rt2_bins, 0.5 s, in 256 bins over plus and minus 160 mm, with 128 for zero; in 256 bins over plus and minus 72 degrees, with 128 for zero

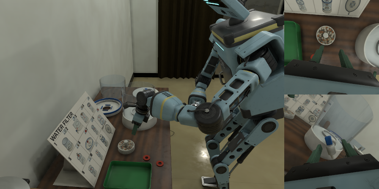R 450 -3 85, 100 0 0, 0 -64 77, 65. L 583 250 119, 29 -6 -96, -19 -98 1, 50. Base. Camera 450 1092 761, 10 -88 -46, -100 -10 -3

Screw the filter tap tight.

0 128 128 127 128 128 127 197 128 128 128 128 128 128 139 128 128 128
